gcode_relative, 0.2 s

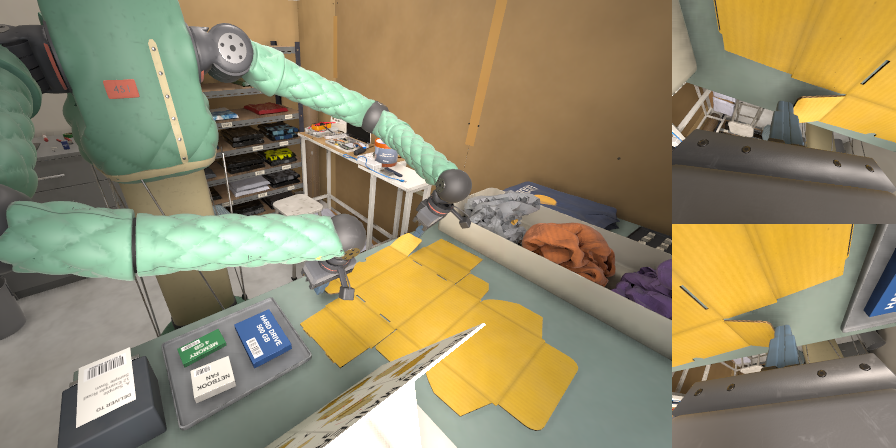R 601 210 37, -39 -5 -92, 4 -100 4, 0. L 560 590 37, -40 -3 -92, 17 -98 -4, 0. Base. Camera 1095 -71 560, -71 47 -51, 55 83 0

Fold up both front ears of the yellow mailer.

T1 G91 G1 X-1.8 Y6.7 Z7.4 A2.2 B0.4 C5.0 S0.0
T2 G91 G1 X-1.9 Y-1.2 Z7.3 A-2.3 B-0.3 C-5.0 S0.2
